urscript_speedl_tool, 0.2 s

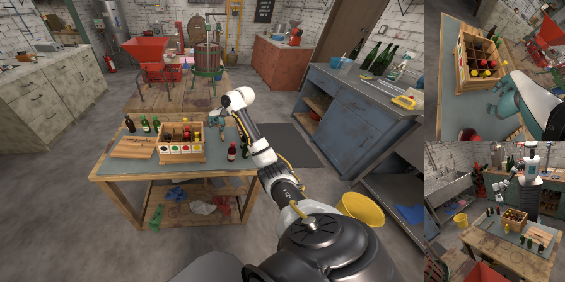R 28 466 600, 0 100 0, -81 0 59, 18, tips 15 24 125, 15 71 126, 7 43 74, -10 40 66, -22 40 59. Base. Head -35 40. Camera 664, 1 67 74, 100 -2 0

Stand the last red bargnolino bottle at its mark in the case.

speedl(in_tool([-0.036, -0.121, 0.016, 0.01, -0.02, -0.73]), a=5)
rq_move(206)
set_thumb([0.000, 0.000, 0.000])
set_index([0.000, 0.000, 0.000])
set_middle([0.000, 0.000, 0.000])
set_ring([0.000, 0.000, 0.000])
set_little([0.000, 0.000, 0.000])
set_base([0.000, 0.000, 0.00])
set_head([0.00, 0.00])
